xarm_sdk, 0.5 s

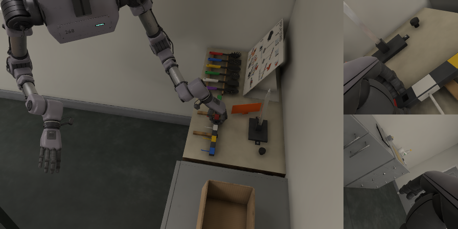R 368 -283 115, 34 -40 -85, 94 4 35, 96, tips 15 -12 123, 26 105 124, 5 106 125, -16 106 122, -40 102 103. L 369 485 23, 0 0 -100, -58 -81 0, 18, tips 15 -32 123, 22 -64 125, 5 -64 125, -12 -41 58, -27 -38 54. Base. Camera 1227 -119 1148, -64 27 -72, 40 92 -1
right.set_servo_cartesian([368.2, -283.3, 115.1, 157.8, 22.9, 83.7])
right.set_gripper_position(850)
right.move_thumb(15.0, -12.1, 123.1)
right.move_index(25.9, 105.4, 124.4)
right.move_middle(5.0, 106.3, 125.3)
right.move_ring(-16.1, 106.2, 121.7)
right.move_little(-39.7, 102.0, 103.2)
left.set_servo_cartesian([369.1, 484.8, 23.3, 180.0, 0.2, -35.4])
left.set_gripper_position(156)
left.move_thumb(14.6, -31.7, 123.3)
left.move_index(22.0, -64.3, 125.1)
left.move_middle(5.0, -64.3, 124.7)
left.move_ring(-11.6, -41.3, 58.4)
left.move_little(-27.2, -37.7, 53.8)
base.move(0.0, 0.0, 0.0)

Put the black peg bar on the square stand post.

right.set_servo_cartesian([368.3, -283.4, 114.9, 157.9, 22.9, 83.7])
left.set_servo_cartesian([371.3, 487.8, 50.5, 179.9, 0.2, -35.5])
left.set_gripper_position(25)
left.move_thumb(19.9, -68.1, 105.3)
left.move_index(20.0, -44.5, 117.9)
left.move_middle(5.0, -45.6, 116.3)
left.move_ring(-11.6, -42.7, 55.8)
left.move_little(-27.2, -38.7, 52.2)
base.move(0.1, 0.0, 0.0)
